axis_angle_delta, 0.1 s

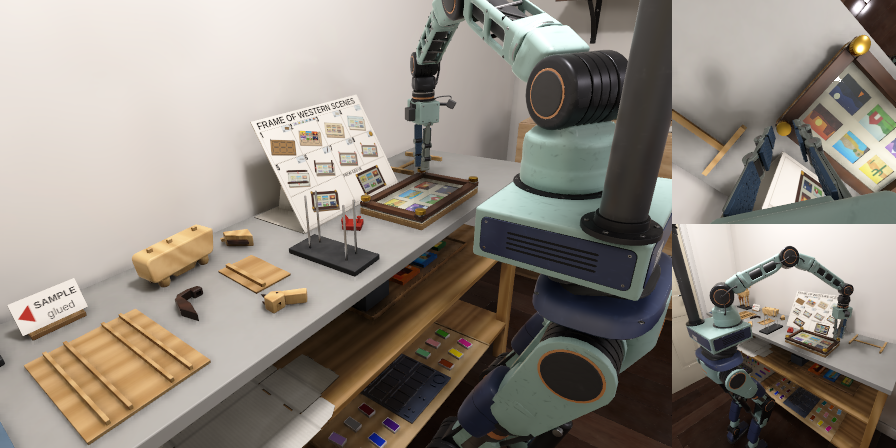R 535 -392 71, 0 0 -100, -83 55 0, 34. Base. Camera -167 747 477, 63 -66 -41, -74 -66 -6

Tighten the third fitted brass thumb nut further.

position: 0.0 0.0 -0.5; rotation: 0.00 0.00 1.00 29.5
base: 0.0 0.0 0.0
